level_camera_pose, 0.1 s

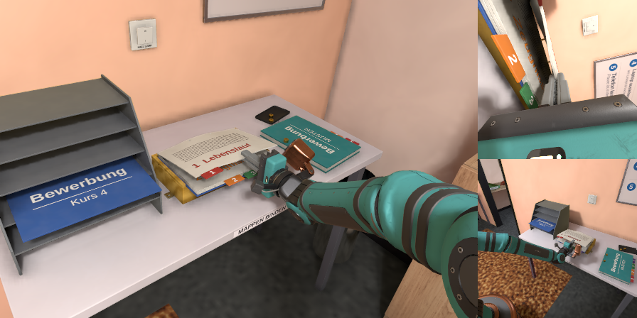R 62 531 806, -63 -1 77, 1 -100 0, 3. Base. Camera 641, 4 56 83, 100 -8 0
R515633452437499577501400500003 B500500500

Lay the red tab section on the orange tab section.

R516637451437500577501400500000
